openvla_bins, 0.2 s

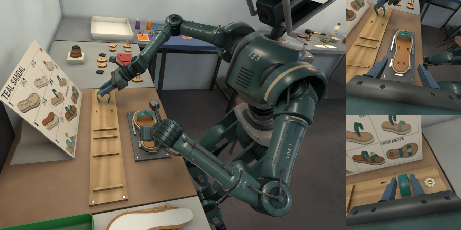R -323 -111 994, -82 55 16, -26 -61 75, 36. L -65 57 752, -25 5 97, 97 -2 25, 80. Base. Camera 1443, 14 -79 -60

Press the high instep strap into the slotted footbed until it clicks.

127 130 130 128 128 128 84 128 128 128 128 128 128 186 128 128 128
